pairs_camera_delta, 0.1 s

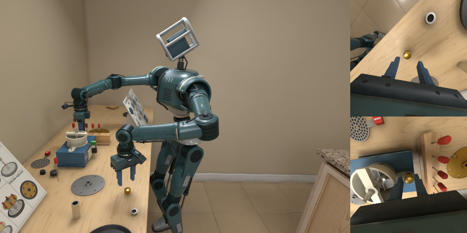R -516 79 1108, -9 94 34, -17 -35 92, 29. L -201 261 821, -8 94 34, -74 17 -65, 46. Base. Camera 606, 8 -94 -33

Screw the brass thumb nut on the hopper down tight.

R: position x=+0 y=+0 z=+0 rotation rx=+2.4 ry=-28.3 rz=-10.3 | L: position x=+0 y=+0 z=+0 | base forward=+0 left=+0 turn_left=+0.0
